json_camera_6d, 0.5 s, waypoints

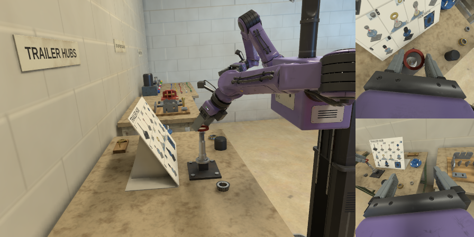R 282 -265 1430, -87 44 -24, -37 -23 90, 94. L 89 23 906, -41 63 65, 70 -23 67, 55. Base. Camera 461, -7 -96 -26
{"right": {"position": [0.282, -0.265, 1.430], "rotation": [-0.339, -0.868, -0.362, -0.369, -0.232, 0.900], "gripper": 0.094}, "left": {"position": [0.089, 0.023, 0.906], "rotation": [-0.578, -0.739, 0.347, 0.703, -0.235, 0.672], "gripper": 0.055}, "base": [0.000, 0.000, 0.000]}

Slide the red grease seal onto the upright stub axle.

{"right": {"position": [0.282, -0.265, 1.431], "rotation": [-0.339, -0.868, -0.362, -0.369, -0.232, 0.900], "gripper": 0.094}, "left": {"position": [0.093, 0.106, 0.927], "rotation": [-0.577, -0.742, 0.341, 0.697, -0.230, 0.679], "gripper": 0.044}, "base": [0.000, 0.000, 0.000]}
